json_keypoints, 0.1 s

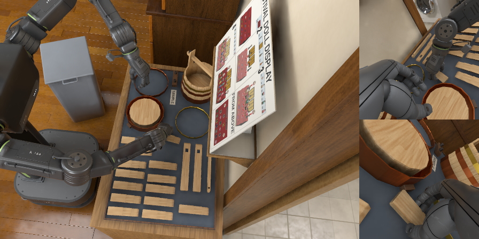R 630 20 22, 15 -2 -99, 14 99 0, 27, tips 13 22 104, 20 62 105, 6 61 105, -8 33 53, -18 33 48. L 510 134 251, -17 -11 -98, -90 42 11, 20, tips 13 -23 104, 20 -55 105, 5 -56 105, -8 -34 56, -18 -33 50. Base. Camera 669 -495 1183, 2 46 -89, 99 8 6
{"right": {"points": [611.2, 21.6, 140.9, 626.3, -3.7, 22.3, 633.0, 42.7, 22.5], "thumb": [13.3, 22.4, 103.6], "index": [19.7, 62.4, 105.3], "middle": [5.6, 61.5, 105.0], "ring": [-8.4, 33.5, 53.2], "little": [-17.6, 32.7, 48.1]}, "left": {"points": [530.7, 147.5, 368.8, 492.0, 142.8, 253.6, 527.8, 125.9, 249.2], "thumb": [12.7, -23.1, 104.5], "index": [20.3, -55.5, 105.3], "middle": [5.4, -55.7, 105.1], "ring": [-8.3, -33.7, 55.7], "little": [-18.1, -33.1, 50.2]}, "base": [0.0, 0.0, 0.000]}

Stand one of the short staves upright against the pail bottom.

{"right": {"points": [611.7, 21.4, 140.9, 628.0, 2.6, 22.4, 632.5, 34.2, 22.3], "thumb": [13.7, 30.0, 101.8], "index": [19.0, 54.5, 104.0], "middle": [5.5, 54.7, 103.0], "ring": [-8.5, 33.6, 51.8], "little": [-17.0, 33.7, 46.6]}, "left": {"points": [559.9, 133.7, 363.5, 509.9, 117.2, 253.8, 547.1, 104.0, 246.2], "thumb": [12.8, -22.8, 104.5], "index": [20.6, -55.5, 105.4], "middle": [5.4, -55.6, 105.4], "ring": [-8.4, -34.4, 55.7], "little": [-17.9, -33.1, 50.3]}, "base": [-0.1, -0.1, 0.000]}
